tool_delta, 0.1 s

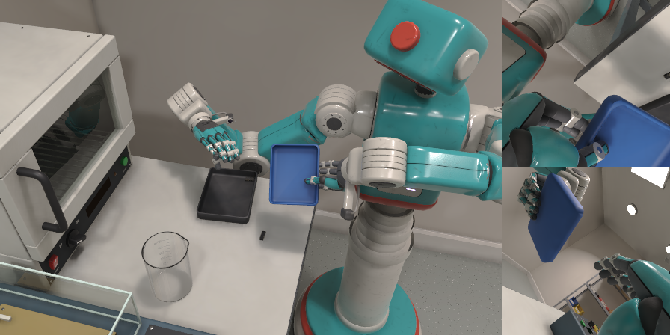R -47 557 625, 30 68 -67, 35 -73 -58, 63, tips 10 -18 75, 14 80 75, 3 81 76, -8 81 73, -19 78 61. L 95 537 560, -85 36 38, -52 -72 -47, 0, tips 10 -25 81, 14 -34 83, 3 -34 82, -9 -33 80, -19 -35 71. Camera 671, 0 67 74, 100 1 0

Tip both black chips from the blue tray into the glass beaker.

R500500500500500500499t501499500i500501500r500501500l500501499 L509496501499504518500t500481491i498517491m501505497r501504498l501501499
